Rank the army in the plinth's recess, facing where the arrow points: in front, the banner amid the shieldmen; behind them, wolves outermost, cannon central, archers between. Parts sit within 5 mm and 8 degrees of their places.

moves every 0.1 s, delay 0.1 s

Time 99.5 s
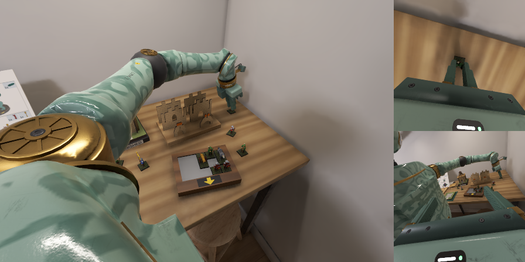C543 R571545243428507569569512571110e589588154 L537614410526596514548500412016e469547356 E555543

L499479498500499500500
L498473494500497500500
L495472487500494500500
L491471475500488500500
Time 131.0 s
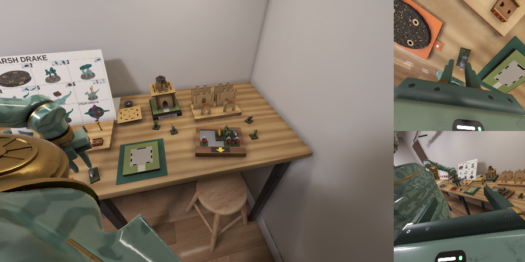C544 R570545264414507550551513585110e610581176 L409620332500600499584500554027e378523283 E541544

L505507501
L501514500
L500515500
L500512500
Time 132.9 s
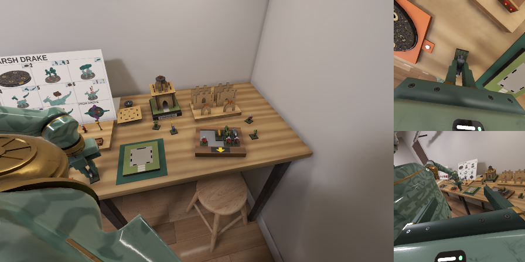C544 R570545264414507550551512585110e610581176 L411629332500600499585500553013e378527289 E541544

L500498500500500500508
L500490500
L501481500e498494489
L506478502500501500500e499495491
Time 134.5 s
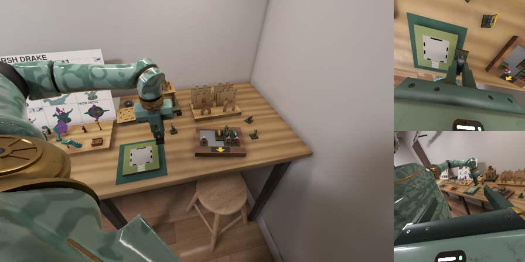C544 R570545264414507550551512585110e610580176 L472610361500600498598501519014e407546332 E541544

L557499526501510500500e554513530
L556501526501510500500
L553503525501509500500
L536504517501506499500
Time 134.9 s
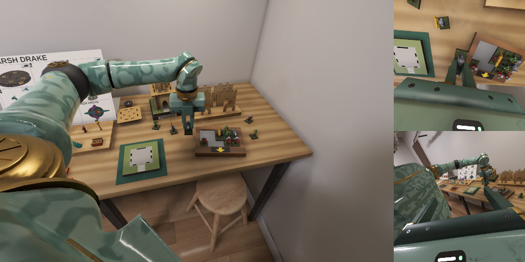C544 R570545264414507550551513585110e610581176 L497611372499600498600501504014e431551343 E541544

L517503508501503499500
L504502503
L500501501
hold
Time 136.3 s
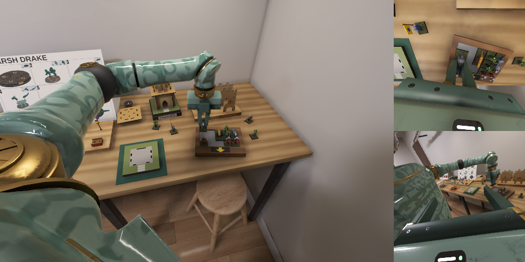C544 R570545264414507550551513585110e610581176 L506612375500600499600500500014e440552345 E541544

L502499500
hold
hold
hold
L500508500498501500505
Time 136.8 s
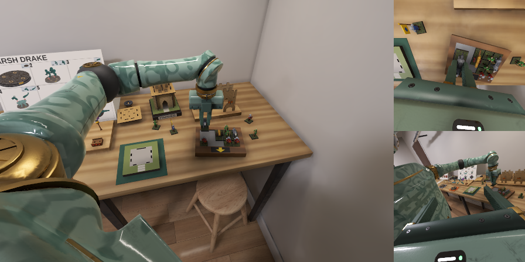C544 R570545264414507550551513585110e610581176 L506611375500600499600500501014e441552345 E541544

L500516500496501500500
L500517500495500500500
L500515500496499500500
L500514500498500500500
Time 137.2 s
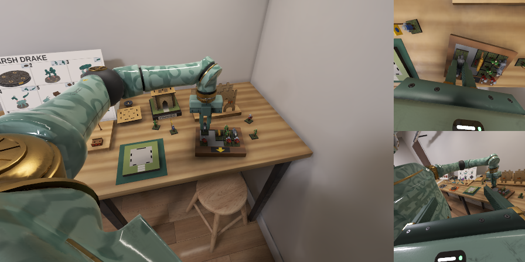C544 R570545264414507550551513585110e610581176 L506618375500600492600501500013e443555345 E541544

L500513500
L499510500
L499506500
L500503500
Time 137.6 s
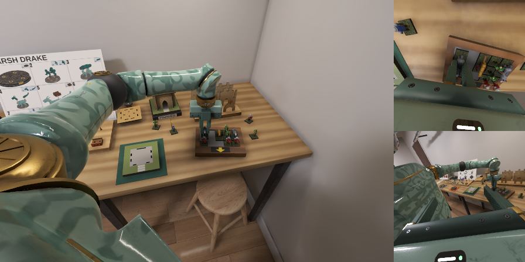C544 R570545264414507550551513585110e610581176 L506623375500600492600500500013e444557345 E541544

hold
L498500501
L496500502
L497501501504500500500
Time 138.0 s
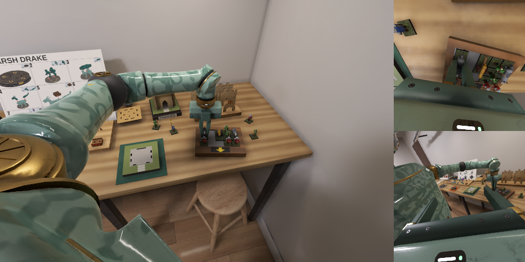C544 R570545264414507550551513585110e610581176 L506624376500600492600500500013e444557345 E541544

L499502500507500500500
L500502499505500500500
L500502500502500500500
hold
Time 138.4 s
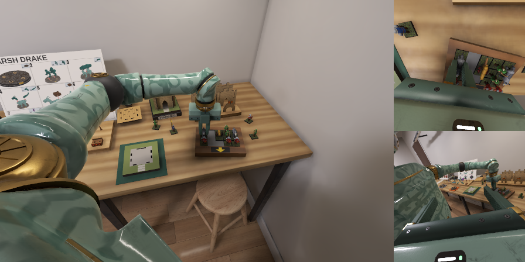C544 R570545264414507550551512585110e610581176 L506625376500600499600501500013e442558344 E541544

hold
hold
L499500500500500500510
L499500500500500500505
hold
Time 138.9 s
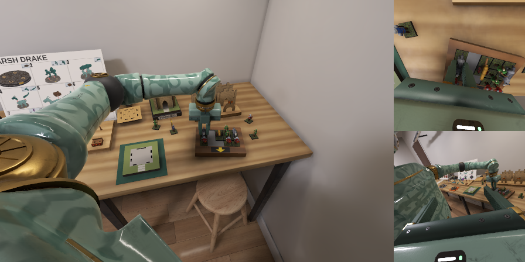C544 R570545264414507550551513585110e610581176 L505625376499600499600501500023e442558344 E541544

hold
hold
hold
L500488500
L500477500
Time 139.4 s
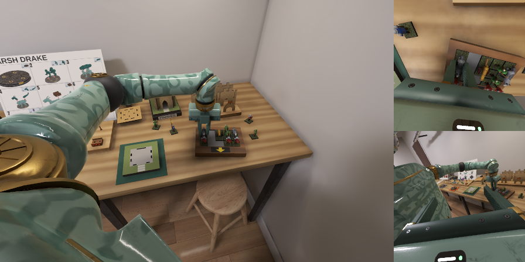C544 R570545264414507550551513585110e610581176 L506623376499600499600501500018e442557344 E541544

L498473500500498500500
L494476501501495500511
L482479506502486500500
L469482510502477500500
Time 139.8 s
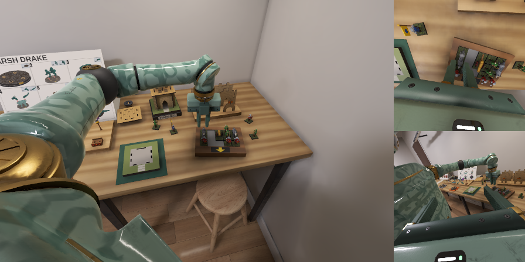C544 R570545264414507550551513585110e610581176 L502612377499600501599500511029e437552345 E541544

L462488512503471500500
L458493513503467501500
L458496514503467502500
L458498515503467503500
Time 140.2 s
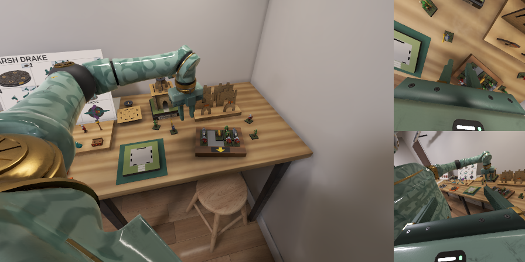C544 R570545264414507550551512585110e610581176 L485609383497600505584500555029e425550341 E541544

L457502514503467503500
L457505514503467503500
L458509514502467504500
L460512513502468504500
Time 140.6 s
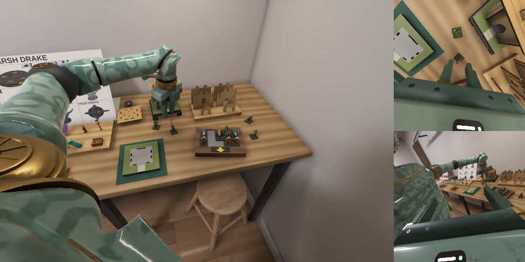C544 R570545264414507550551512585110e610581176 L466611389490599505547500588029e418550338 E541544

L467515510501474503500
L478516507501483502500
L489513504501491501500
L496509501
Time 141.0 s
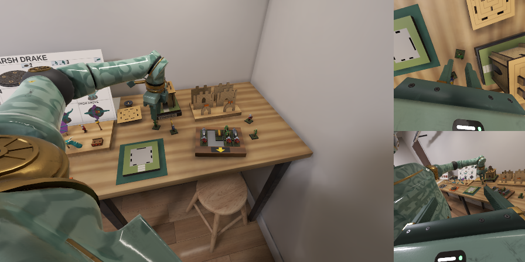C544 R570545264414507550551513585110e610581176 L456617393485599503520500598029e417551337 E541544

L499504500
hold
hold
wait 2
L499507500500499500500
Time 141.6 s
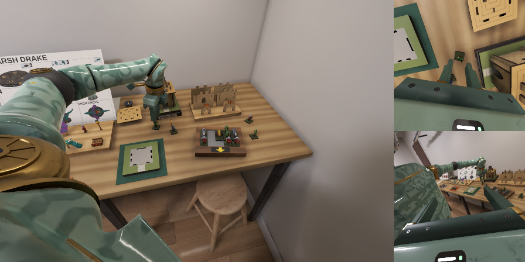C544 R570545264414507550551512585110e610581176 L456619393485599503520500598029e417552337 E541544

L497514501
L497515501500499500500
L498511500
L498509500
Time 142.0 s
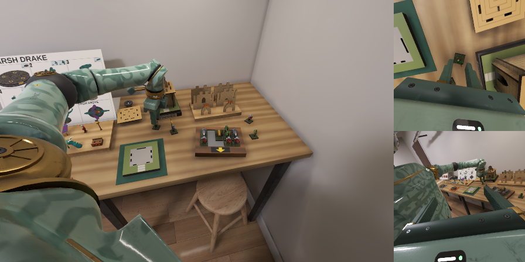C544 R570545264414507550551513585110e610581176 L455624393485599503519500598029e418554337 E541544

L498508500
L499506500
L500503500
hold
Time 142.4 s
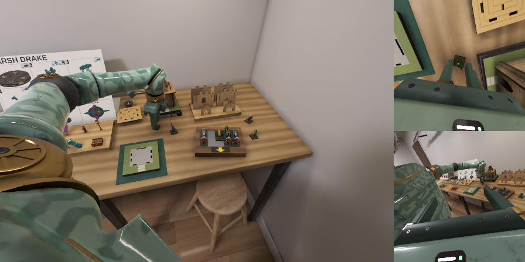C544 R570545264414507550551513585110e610581176 L454627393485599503519500598029e418555337 E541544

hold
L500499500500500500483
hold
hold
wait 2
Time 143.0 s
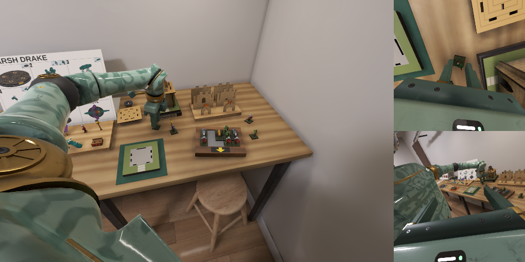C544 R570545264414507550551513585110e610581176 L454627393485599503519500598016e418555337 E541544

hold
hold
L500500499500500500495
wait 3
L499490500500500500508
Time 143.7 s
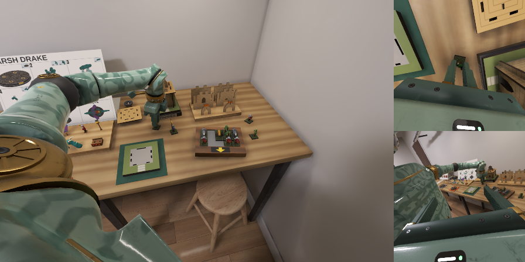C544 R570545264414507550551512585110e610581176 L454627393485599503519500598016e418555337 E541544

L499478500
L500468499
L503463499500502500500
L513464497500509500500
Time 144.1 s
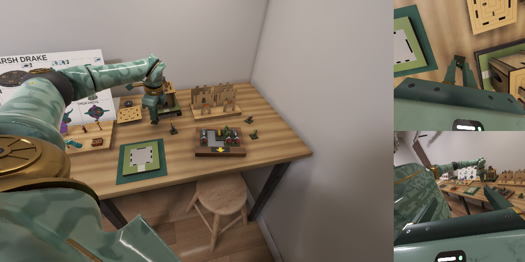C544 R570545264414507550551512585110e610581176 L455615393485599503520500598017e416551337 E541544

L523469494500516501500
L533475491500522501500
L541481489499528500500
L545487489499530500500
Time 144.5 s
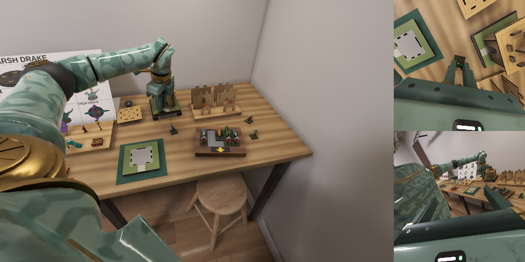C544 R570545264414507550551513585110e610581176 L468604390486599508550500586017e420548339 E541544

L546491489500531500500
L546495489500531499500
L546497489500531499500
L545500489500531500500
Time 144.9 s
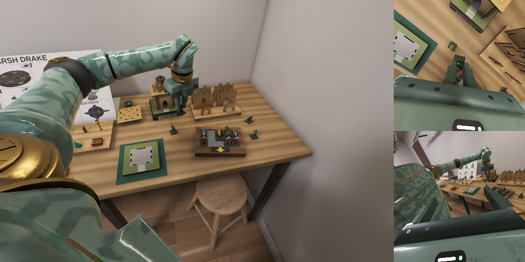C544 R570545264414507550551513585110e610581176 L488601385491599513584500554017e430548343 E541544

L546503489500531500500
L545507489500530500500
L542510489500529499500
L532512492500522499500
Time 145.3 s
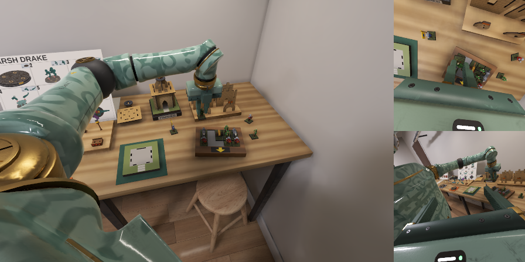C544 R570545264414507550551513585110e610581176 L508604381498599515599501512017e441550346 E541544

L520514494500514500500
L509511497500507500500
L503506499
L500502500
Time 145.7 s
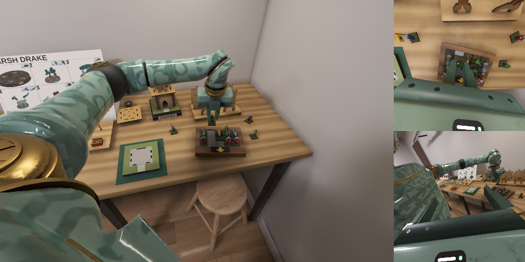C544 R570545264414507550551513585110e610581176 L514609379500599515600501498017e446552346 E541544

hold
hold
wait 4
L499508499500500500505
L499517499
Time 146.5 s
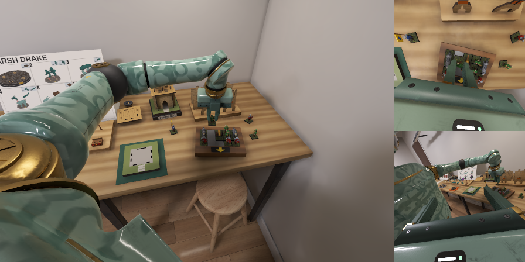C544 R570545264414507550551512585110e610581176 L513610379500599515600501498016e445553346 E541544

L499519500
L500516500
L500515499
L499514499
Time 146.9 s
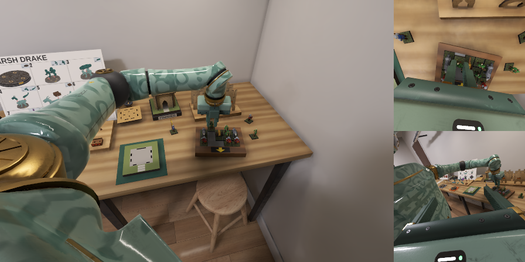C544 R570545264414507550551513585110e610581176 L513618379500599515600501498016e446557345 E541544

L499511500
L500506500
L500504500
hold
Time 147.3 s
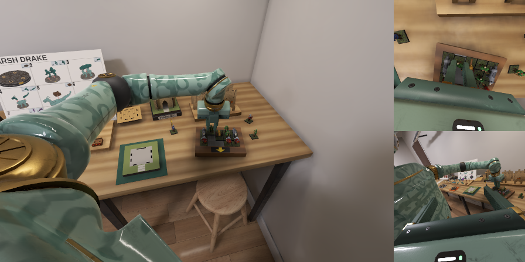C544 R570545264414507550551512585110e610581176 L513622379500599515600500498016e446559345 E541544

L500500501
L500500502
L500500502
L499501501
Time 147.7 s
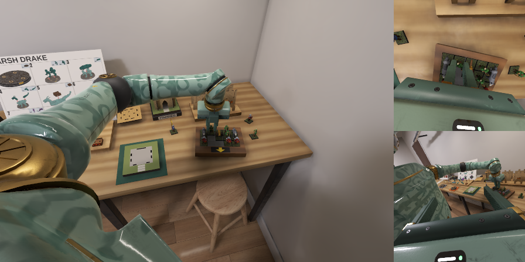C544 R570545264414507550551512585110e610581176 L513622380500599515600500498016e447559345 E541544

hold
hold
hold
L500500500500500500510
L500500500500500500504
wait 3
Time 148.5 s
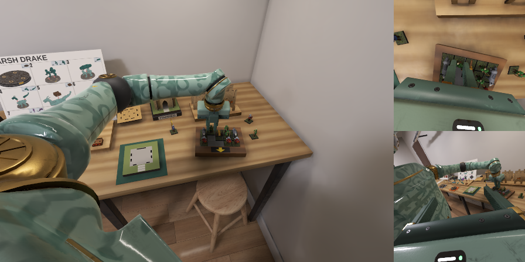C544 R570545264414507550551513585110e610581176 L513622380500599515600500498020e447559345 E541544

hold
hold
L499489500
L500480500
L501479500501501500500
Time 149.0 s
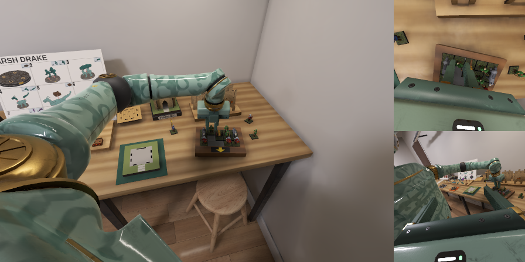C544 R570545264414507550551513585110e610581176 L513619380500599515600500498020e446557345 E541544

L505481502502503500506
L516483508506510499500
L529485513509517499500
L538489517512522498500
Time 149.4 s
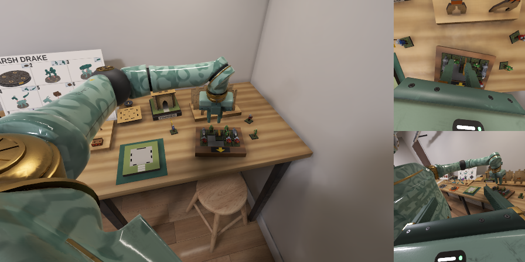C544 R570545264414507550551512585110e610581176 L518612383503598521599500487026e450554346 E541544

L541493519513525496500
L542498520514526494500
L543502521514526493500
L543508520513526492500
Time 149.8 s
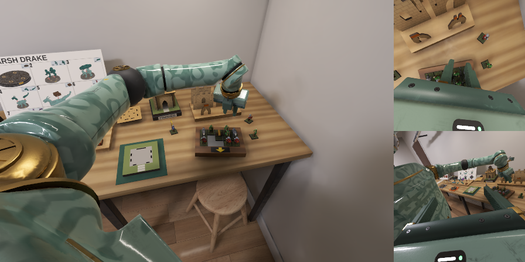C544 R570545264414507550551512585110e610581176 L536610391519592535588500452026e459556345 E541544

L540512519511524492500
L529515514508518493500
L518515509505512494500
L509512505503506496500
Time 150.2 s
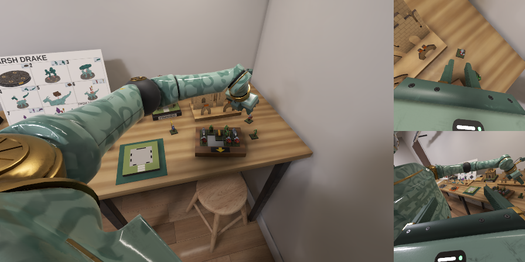C544 R570545264414507550551513585110e610581176 L551615398540584538569500427026e466562343 E541544

L504509501
L501504500501501499500
hold
L499500500500500500500
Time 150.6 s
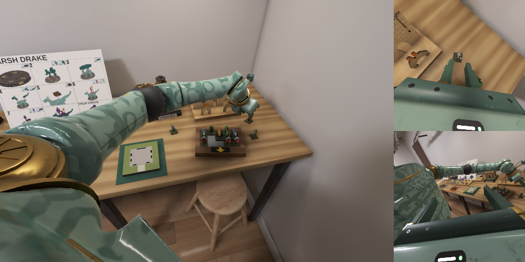C544 R570545264414507550551512585110e610581176 L553618399543582538566500425026e467564342 E541544

hold
hold
hold
L502506502500499500500
L505512504500498500500
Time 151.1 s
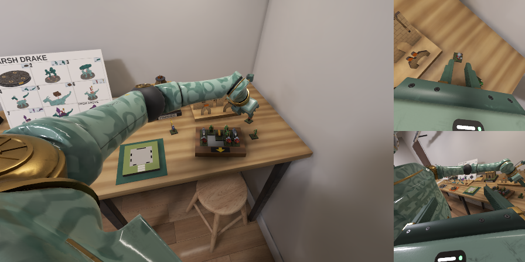C544 R570545264414507550551512585110e610581176 L554619400543582538566500425026e468564342 E541544

L508517506
L509518508
L508515507
L505510505
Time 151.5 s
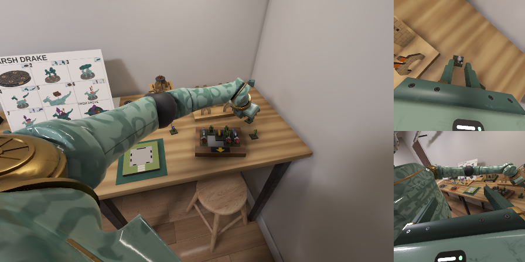C544 R570545264414507550551513585110e610581176 L557627403543582538567500426026e477567338 E541544

L503505502
L501502501
hold
hold
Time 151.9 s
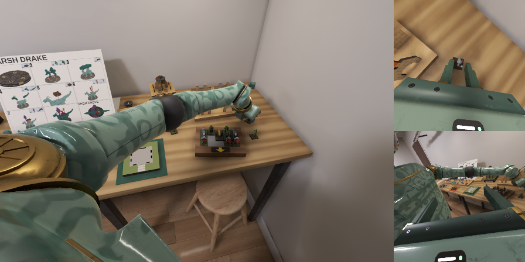C544 R570545264414507550551512585110e610581176 L558628403543582538567500426026e480567337 E541544

L499499500500500500483
hold
hold
hold
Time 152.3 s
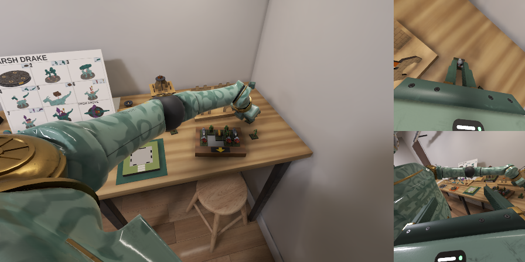C544 R570545264414507550551513585110e610581176 L558628403543582538567500426013e480567337 E541544

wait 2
L500489499500500500508
L499478499
L494470496500502500500
L487468490500506500500
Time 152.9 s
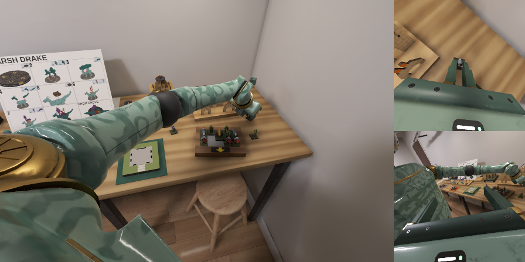C544 R570545264414507550551513585110e610581176 L557620403543582538566500425014e475564340 E541544

L476469480500511500500
L465472471499516500500
L456478464499520500500
L452484460499523500500
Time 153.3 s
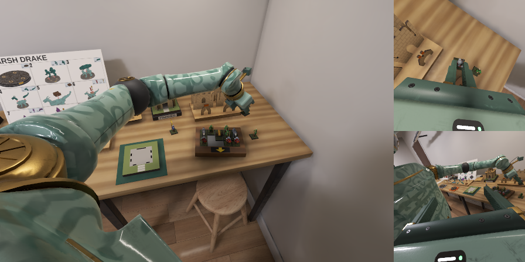C544 R570545264414507550551513585110e610581176 L543609391550582529549501413014e450559345 E541544

L451491458499524500500
L450496458499524500500
L451501459499523500500
L453505460499523501500
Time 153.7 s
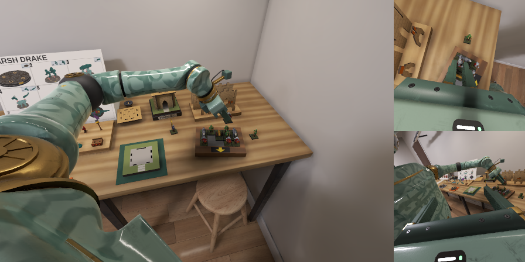C544 R570545264414507550551513585110e610581176 L522606374557582510517500401014e424555340 E541544

L466508471499517501500
L481509484499510500500
L492507493
L497504497
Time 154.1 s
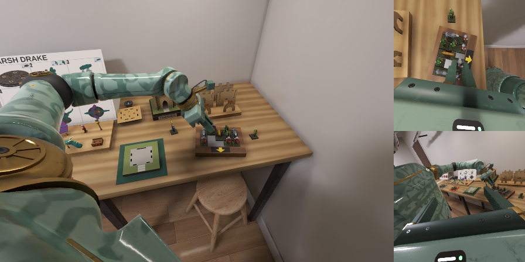C544 R570545264414507550551513585110e610581176 L512610365557582499500500400014e415553336 E541544

hold
hold
L500500500
hold
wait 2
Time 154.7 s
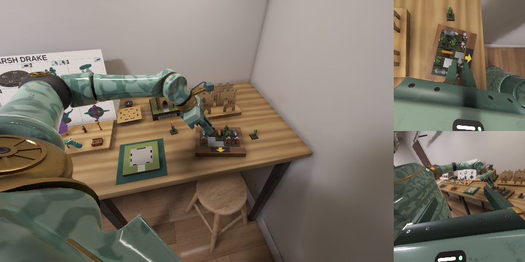C544 R570545264414507550551512585110e610581176 L512610365557582500500500400014e415553336 E541544

L500508499500501500504
L500517499
L500519500
L501515500
L500515499
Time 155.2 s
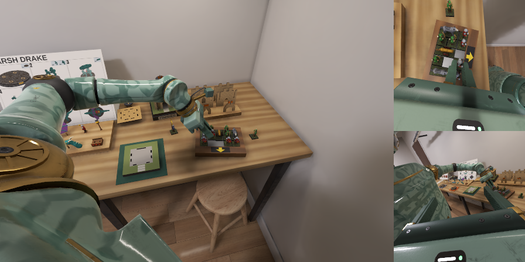C544 R570545264414507550551513585110e610581176 L512617365557582499499499400013e416556336 E541544

L499513500
L500510500
L500507499
L500504499e501498501
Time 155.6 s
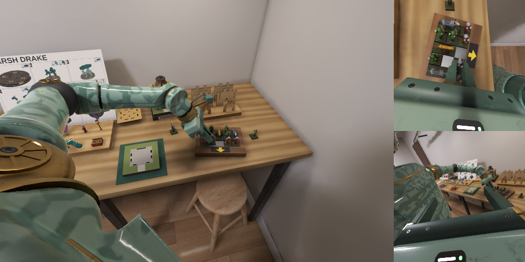C544 R570545264414507550551513585110e610581176 L512622365557582499499499400013e417558336 E541544

hold
L499501499
L498501497
hold
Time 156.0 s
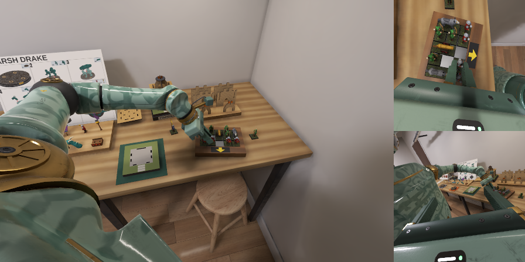C544 R570545264414507550551512585110e610581176 L512623365557582499499500400013e417557336 E541544

L498502498
hold
hold
hold
L498501499500500501510
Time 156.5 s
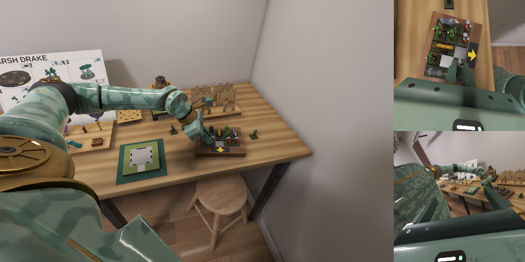C544 R570545264414507550551513585110e610581176 L512623364558582499499500400013e417557336 E541544

L498500499500500501506
L498500499
hold
hold
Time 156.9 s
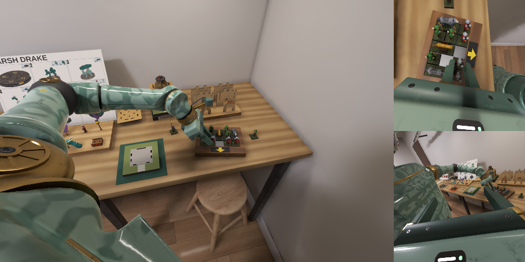C544 R570545264414507550551513585110e610581176 L512623364557582499499500400023e417557336 E541544

hold
hold
hold
L500489500
L500480499
